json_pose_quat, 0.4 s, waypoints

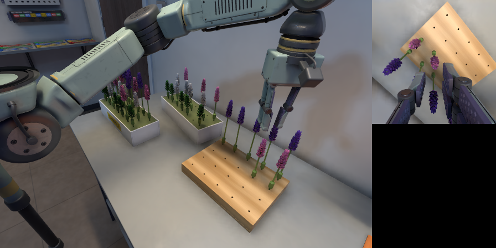R 674 -287 234, 0 0 -100, -78 63 0, 23. Base. Camera 297 -447 461, 51 64 -56, 79 -61 2
{"arm": {"position": [0.674, -0.287, 0.234], "rotation": [0.000, -0.430, 0.903, 0.000], "gripper": 0.023}, "base": [0.000, 0.000, 0.000]}

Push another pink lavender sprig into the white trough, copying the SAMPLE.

{"arm": {"position": [0.674, -0.288, 0.175], "rotation": [0.000, -0.429, 0.903, 0.000]}}
